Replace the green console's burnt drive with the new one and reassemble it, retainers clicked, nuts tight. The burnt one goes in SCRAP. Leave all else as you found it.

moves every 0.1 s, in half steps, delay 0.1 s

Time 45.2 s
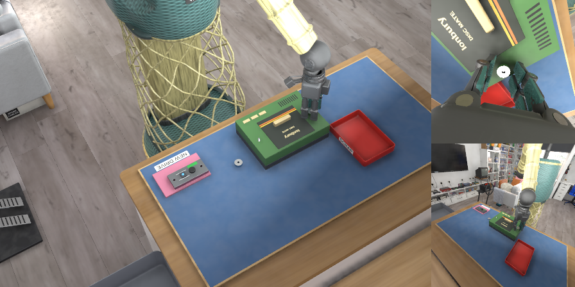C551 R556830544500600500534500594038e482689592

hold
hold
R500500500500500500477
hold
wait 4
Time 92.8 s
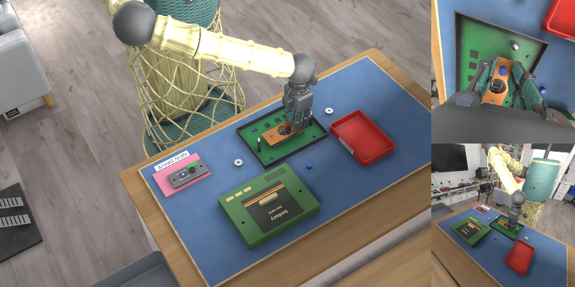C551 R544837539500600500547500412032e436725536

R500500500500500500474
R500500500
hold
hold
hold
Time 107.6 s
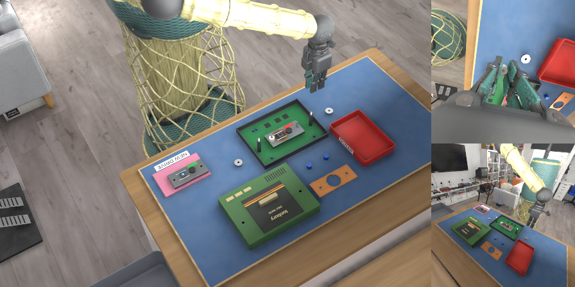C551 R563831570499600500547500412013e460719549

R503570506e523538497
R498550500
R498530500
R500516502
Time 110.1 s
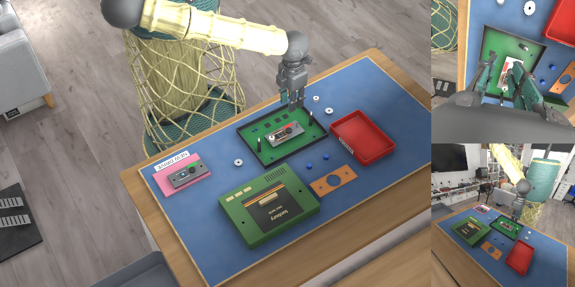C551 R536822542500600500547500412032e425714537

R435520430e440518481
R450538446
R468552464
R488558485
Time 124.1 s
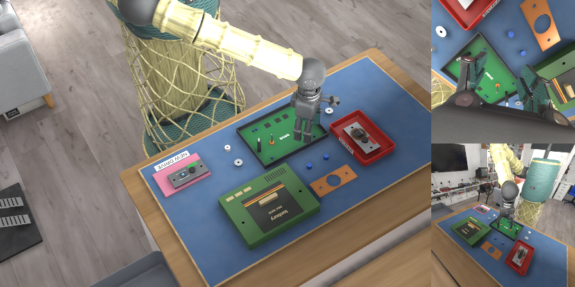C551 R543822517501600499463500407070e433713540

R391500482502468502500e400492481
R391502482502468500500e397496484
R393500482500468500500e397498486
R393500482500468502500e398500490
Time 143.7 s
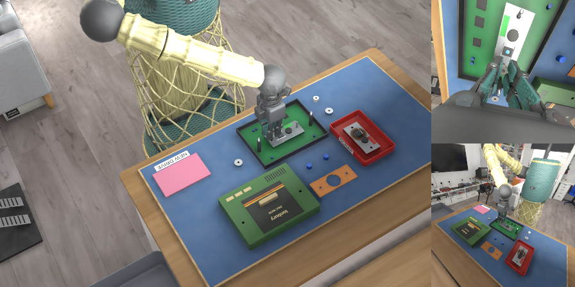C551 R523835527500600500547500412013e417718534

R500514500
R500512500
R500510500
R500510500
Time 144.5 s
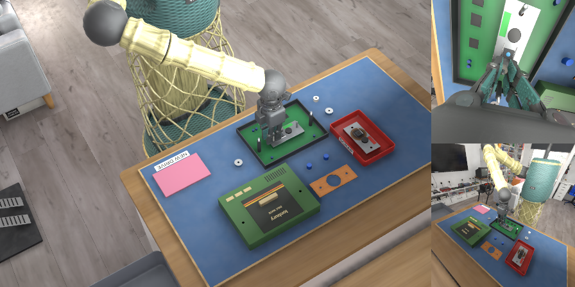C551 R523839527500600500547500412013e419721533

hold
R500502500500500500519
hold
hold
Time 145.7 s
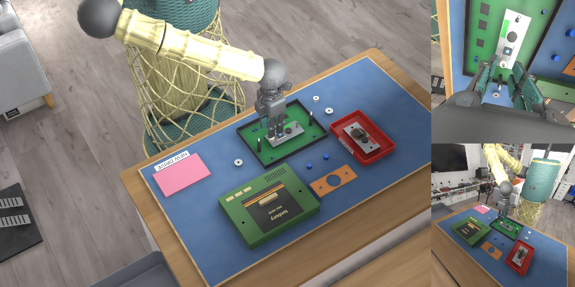C551 R525826529501600500547500412032e417714536

R565476568e560482519
R572486575e570488522
R570494576e574492523
R570498576e576494525
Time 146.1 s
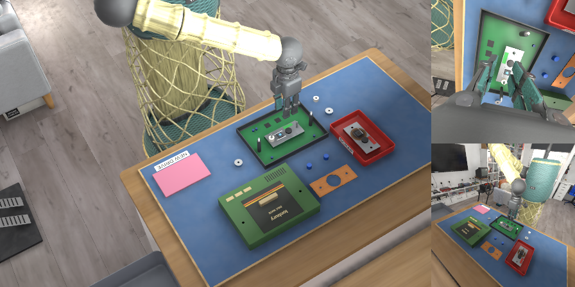C551 R539822545500600500547500412032e431711540

R570500576e578498525
R570504576e575502527
R570514574500500500500e577508529
R566528572e579516529
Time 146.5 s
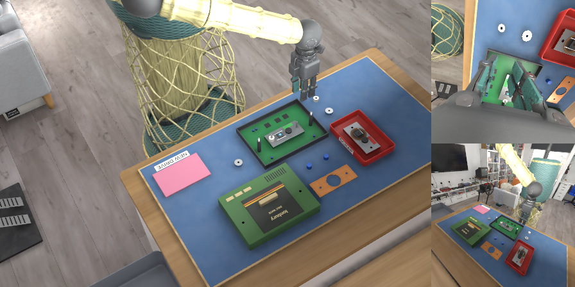C551 R554823562500600500547500412032e448711547

R554546558e570524522
R539562543e559534513
R521566527e542538505
R509560509
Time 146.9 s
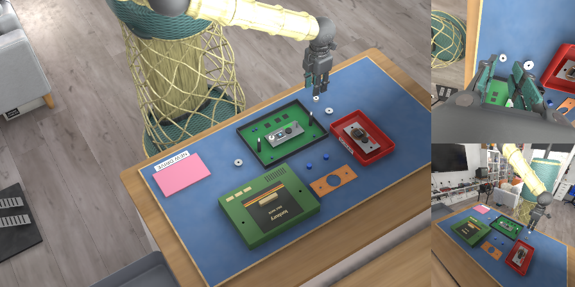C551 R563836572499600500547500412032e462718550

R502544500
R500526502
R500512502
R500506500
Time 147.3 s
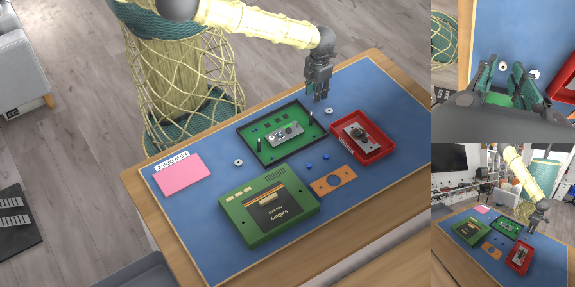C551 R564842572500600500547500412032e464721550

hold
hold
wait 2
R500504502
R498508500
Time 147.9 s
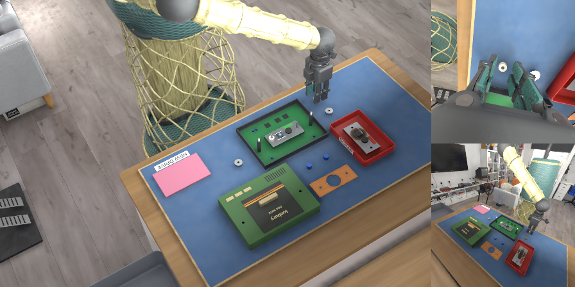C551 R564843572500600500547500412032e464721550

R498512500
R500512500
R502512500
R500508500
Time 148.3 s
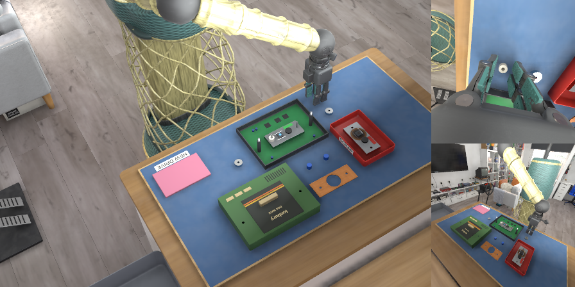C551 R564845572500600500547500412032e465723550

hold
hold
R500498500500500500476
hold
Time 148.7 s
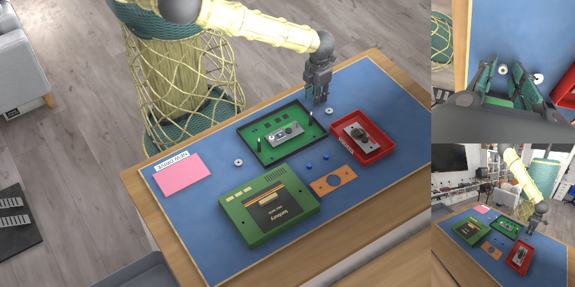C551 R563846572500600500547500412032e465723550

hold
hold
hold
R500488502
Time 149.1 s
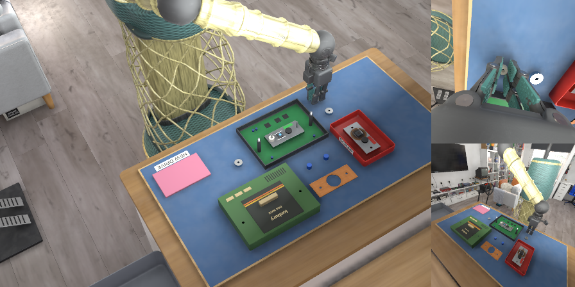C551 R563846572500600500547500412013e465723550

R500470502e488490497
R498444498
R497422492
R488416479e460458497
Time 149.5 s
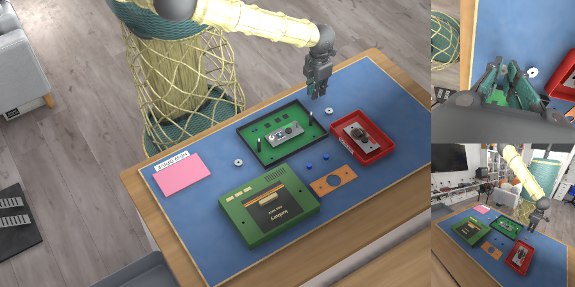C551 R563835571500600500547500412013e461717550

R476424461e447468488
R461446437e438480479
R453468420e435492472
R447488413e435502468
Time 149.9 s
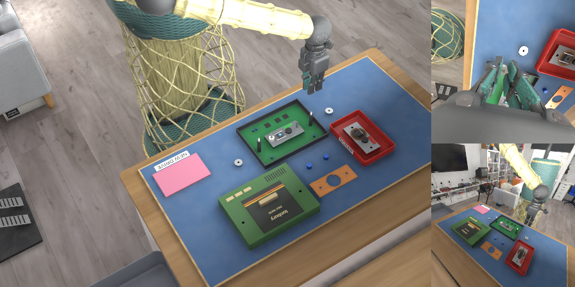C551 R556823559500600500547500412013e448712546

R447502413e441508471
R453516422e451516474
R459526435e462520478
R473530457
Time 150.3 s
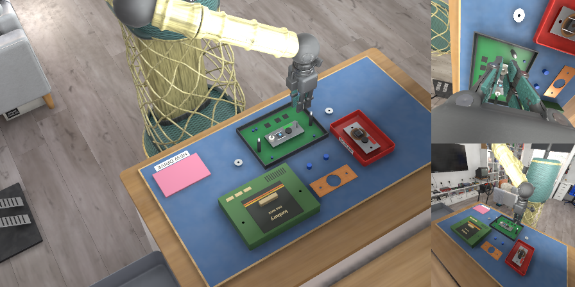C551 R545825542500600501547500412013e437715540

R486530478
R497524494
R502514500
R502508500
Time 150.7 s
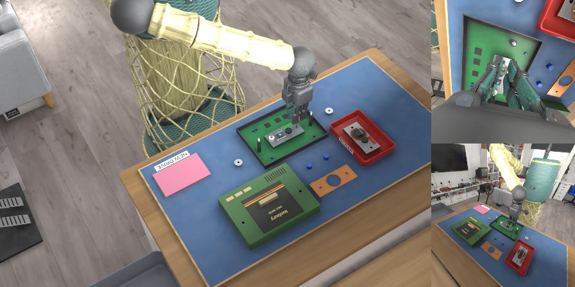C551 R544830538500600500547500412013e437718539

R500504500
R500502502
hold
hold
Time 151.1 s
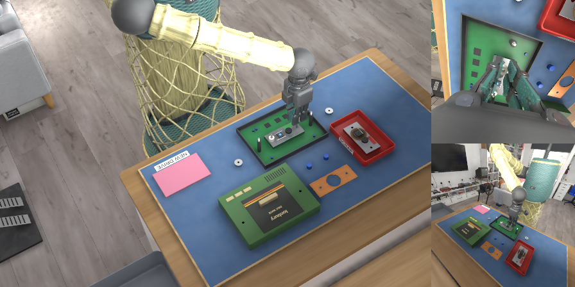C551 R544831539500600500547500412013e437718539

R500500500
hold
R500502502
R500506502
R500510502
R500512500
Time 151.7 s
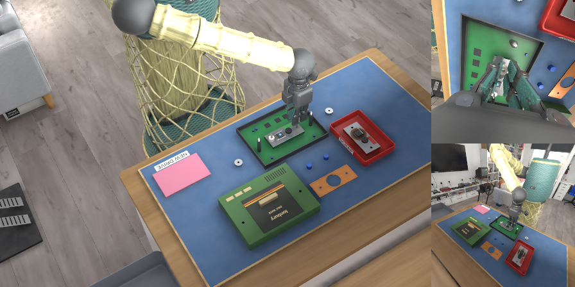C551 R544832539500600500547500412013e437718539

R500512500
R500510500
R500512500
R500512500
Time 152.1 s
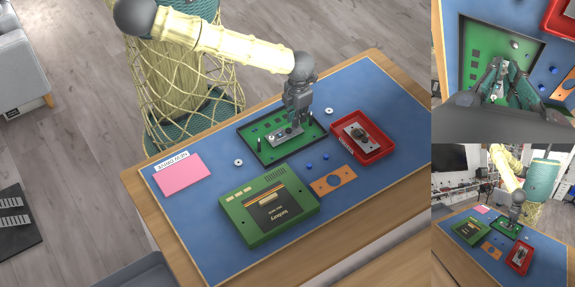C551 R544835539500600500547500412013e438720539

R500512500e499512494
R500510500
R500510500
R500512502
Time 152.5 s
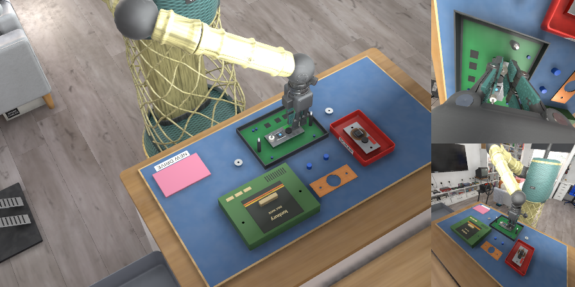C551 R544837539500600500547500412013e438722538

R500512502
R500510500
hold
hold
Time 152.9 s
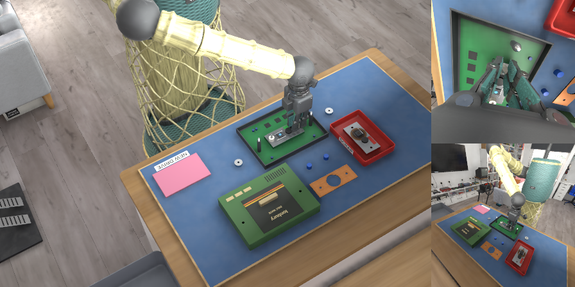C551 R544839539500600500547500412013e439722538

R500502500500500500540
R500502500500500500540
R500502500500500500540
R500500502500500500529
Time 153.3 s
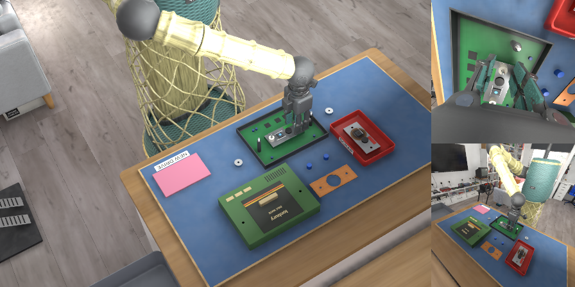C551 R544840539500600500547500412058e439722538

R500498502
hold
R500496500
R500480500
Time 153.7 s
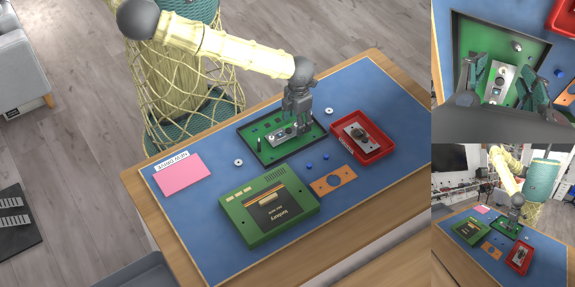C551 R544839539500600500547500412068e439722538

R500458500
R503438494e483476506
R510430481e483480504
R522444450
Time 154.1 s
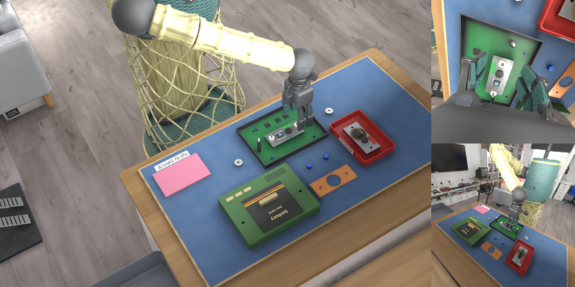C551 R544828537500600500547500412068e436718539

R537462422
R545484404500498500500e531536495
R548494399e537548494
R546500399e545550497
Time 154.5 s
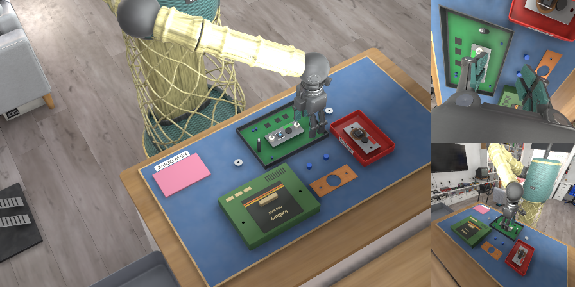C551 R553822518500600501548501412068e442724538

R546504401e552552502
R546518401e560562505
R545532406e564572507
R535556423
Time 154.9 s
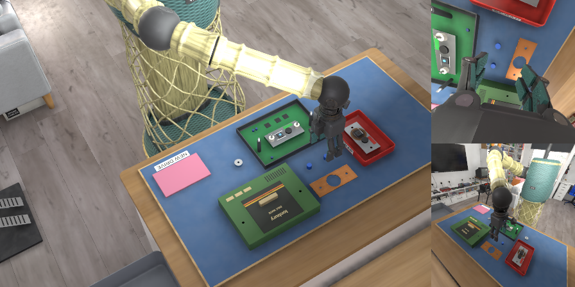C551 R563825497499600501548501412068e455738539

R524574446
R513578471
R507570491
R502550498
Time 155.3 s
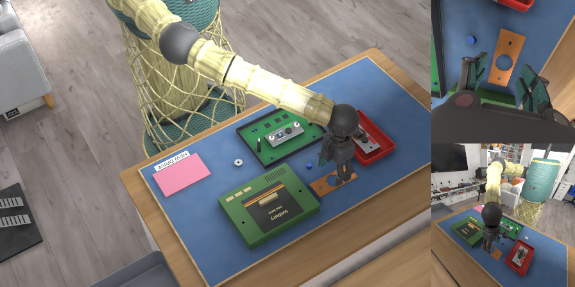C551 R566841489499600501547501412068e463751541

R500530500
R500514502
R500508502
hold
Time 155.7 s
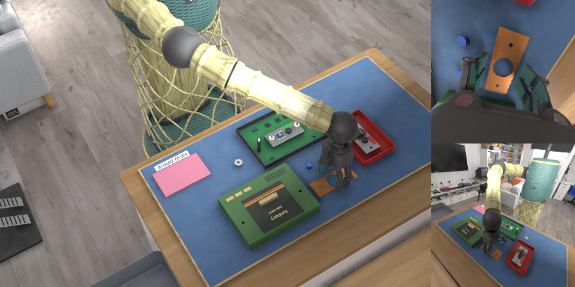C551 R566845489500600500547500412068e463753541

hold
hold
R500502502
R500506502
R500510500
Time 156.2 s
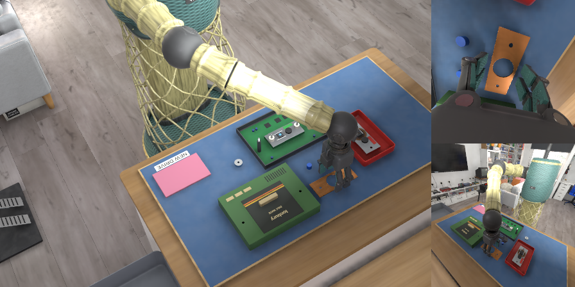C551 R566846489500600500547500412068e463753541

R500512500
R500512500e494514497
R500510500e498512498
hold
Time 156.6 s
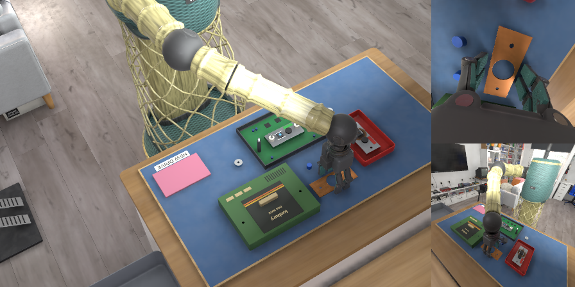C551 R566849489500600500547500412068e463755540

hold
R500502500500500500479
hold
hold
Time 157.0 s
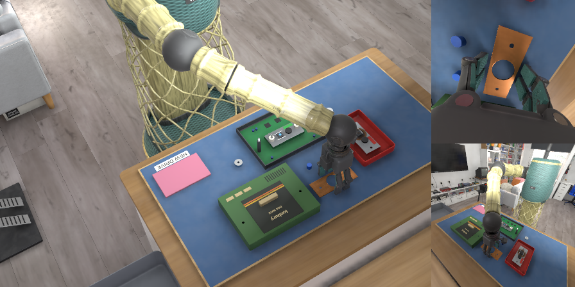C551 R566848489500600500548500412057e463755540

hold
R502502500
R500488500
R500464500
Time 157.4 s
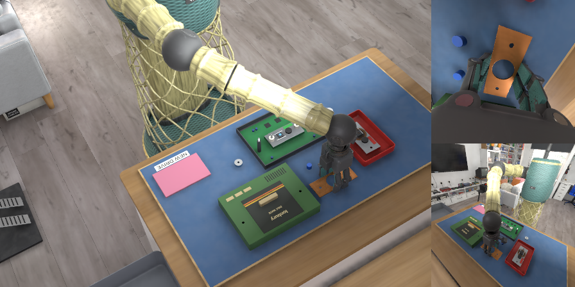C551 R566848489500600500548500412055e463754540

R500430502
R495410509e482448498
R483410522
R470426537
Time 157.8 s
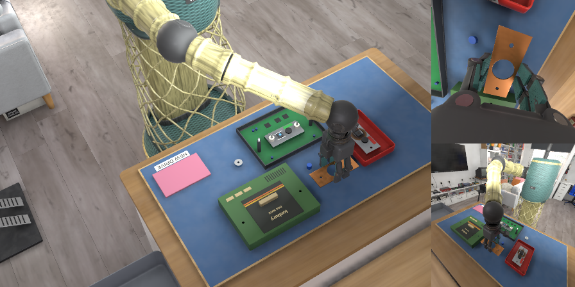C551 R565831491500600499547499412055e458743540

R455446557
R445464574e427434488
R438480584e425444487
R438492584e430450492
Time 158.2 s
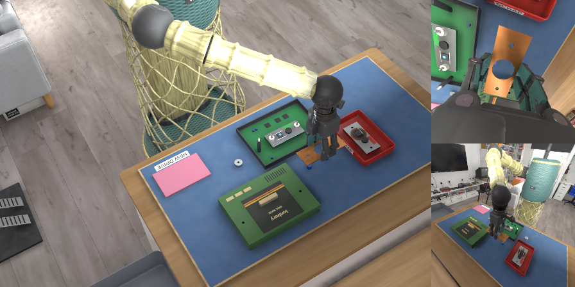C551 R554822506501600499548499412055e443728537

R438500584e438456495
R438504586e442460497
R438510584e448464500
R441518578e456472501
